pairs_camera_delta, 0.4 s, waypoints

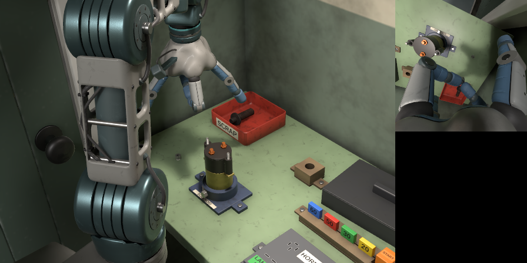R -11 -50 1115, 7 80 59, -24 -56 79, 4, tips 0 -11 128, 105 0 152, 0 12 128, -103 0 153. Camera 767, -7 -81 -59

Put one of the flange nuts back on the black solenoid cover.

position x=+23 y=+21 z=-34 rotation rx=-2.9 ry=-29.1 rz=-21.5 grip=-4 thumb thumb_x=+0 thumb_y=+2 thumb_z=-2 index index_x=-3 index_y=+0 index_z=+1 middle middle_x=+0 middle_y=-4 middle_z=-3 ring ring_x=+0 ring_y=+0 ring_z=+0
